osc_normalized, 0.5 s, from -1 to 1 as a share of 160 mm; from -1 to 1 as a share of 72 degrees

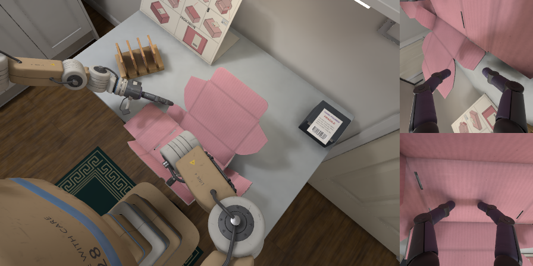R 394 -5 859, 21 2 -98, 0 100 2, 44, tips 0 -30 146, 0 30 147. L 486 209 898, 51 -76 -41, 13 54 -83, 62, tips 0 40 146, 0 -39 146. Base. Camera 256 -121 1670, 27 20 -94, 67 -74 4

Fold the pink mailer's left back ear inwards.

[-0.004, -0.003, -0.002, -0.001, -0.001, -0.003, 0.30, 0.000, 0.000, 0.000, 0.000, -0.004, -0.007, 0.012, -0.016, -0.010, 0.000, 0.000, 0.000, 0.01, 0.000, 0.000, 0.000, 0.000, 0.000, 0.000, 0.000, 0.000, 0.000]
